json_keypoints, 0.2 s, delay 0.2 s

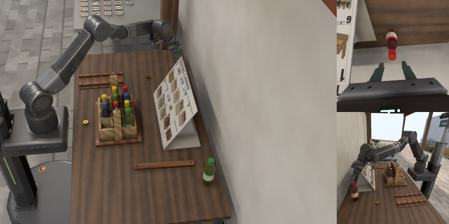R 800 336 199, 48 1 -88, -3 100 0, 50. Base. Camera 438 -1366 1500, 13 69 -71, 99 -14 4
{"arm": {"points": [742.8, 335.2, 304.9, 801.0, 301.4, 199.6, 799.1, 371.3, 199.3]}, "base": [0.0, 0.0, 0.000]}

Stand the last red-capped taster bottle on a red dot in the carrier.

{"arm": {"points": [743.3, 334.4, 264.5, 801.5, 300.6, 159.2, 799.6, 370.5, 158.9]}, "base": [0.1, 0.0, 0.000]}
